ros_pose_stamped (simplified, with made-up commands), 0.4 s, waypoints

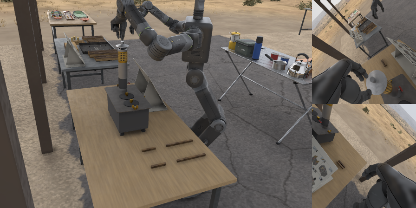R 449 -341 441, 0 0 -100, 71 71 0, 70, tips 15 4 124, 24 90 126, 6 89 126, -10 40 66, -21 40 59. L 428 265 534, 3 -1 -100, -54 84 -2, 28, tips 15 -26 124, 24 -68 125, 6 -68 125, -10 -40 66, -21 -39 59. Base. Camera 52 1752 883, 9 -89 -45, -99 -13 4
right_pose: {position: {x: 0.4494, y: -0.3412, z: 0.4411}, orientation: {x: 0.384, y: 0.923, z: 0.000, w: 0.002}}
right_gripper: {position: 0.0700}
right_thumb: {thumb_x: 0.0146, thumb_y: 0.0043, thumb_z: 0.1243}
right_index: {index_x: 0.0236, index_y: 0.0895, index_z: 0.1257}
right_middle: {middle_x: 0.0062, middle_y: 0.0890, middle_z: 0.1258}
right_ring: {ring_x: -0.0102, ring_y: 0.0399, ring_z: 0.0662}
right_little: {little_x: -0.0214, little_y: 0.0395, little_z: 0.0590}
left_pose: {position: {x: 0.4282, y: 0.2654, z: 0.5338}, orientation: {x: -0.284, y: 0.959, z: -0.007, w: 0.012}}
left_gripper: {position: 0.0276}
left_thumb: {thumb_x: 0.0152, thumb_y: -0.0257, thumb_z: 0.1241}
left_index: {index_x: 0.0238, index_y: -0.0683, index_z: 0.1254}
left_middle: {middle_x: 0.0065, middle_y: -0.0683, middle_z: 0.1251}
left_ring: {ring_x: -0.0099, ring_y: -0.0403, ring_z: 0.0655}
left_little: {little_x: -0.0212, little_y: -0.0393, little_z: 0.0592}
base: {forward: 0.0000, left: 0.0000, turn_left: 0.000}

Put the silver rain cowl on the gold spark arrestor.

right_pose: {position: {x: 0.4488, y: -0.3397, z: 0.4417}, orientation: {x: 0.384, y: 0.923, z: 0.000, w: 0.002}}
right_gripper: {position: 0.0699}
right_thumb: {thumb_x: 0.0145, thumb_y: 0.0046, thumb_z: 0.1243}
right_index: {index_x: 0.0236, index_y: 0.0890, index_z: 0.1257}
right_middle: {middle_x: 0.0062, middle_y: 0.0884, middle_z: 0.1258}
right_ring: {ring_x: -0.0103, ring_y: 0.0398, ring_z: 0.0662}
right_little: {little_x: -0.0217, little_y: 0.0396, little_z: 0.0583}
left_pose: {position: {x: 0.4502, y: 0.3841, z: 0.4792}, orientation: {x: -0.507, y: 0.862, z: -0.001, w: 0.007}}
left_gripper: {position: 0.0278}
left_thumb: {thumb_x: 0.0153, thumb_y: -0.0255, thumb_z: 0.1241}
left_index: {index_x: 0.0238, index_y: -0.0684, index_z: 0.1254}
left_middle: {middle_x: 0.0065, middle_y: -0.0684, middle_z: 0.1250}
left_ring: {ring_x: -0.0100, ring_y: -0.0400, ring_z: 0.0654}
left_little: {little_x: -0.0215, little_y: -0.0393, little_z: 0.0587}
base: {forward: -0.0001, left: -0.0001, turn_left: 0.000}
